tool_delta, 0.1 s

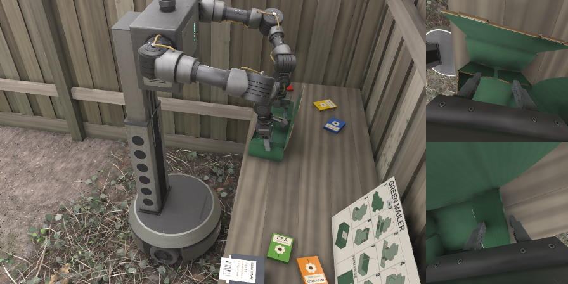R 258 1070 1250, 21 98 -5, -31 2 -95, 52. L 316 1065 1451, 1 100 0, 95 -1 -31, 68. Base. Camera 1948, 0 65 76, 100 -1 0

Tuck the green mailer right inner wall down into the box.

R498505516497505499486 L502499510501500500501 B500500500
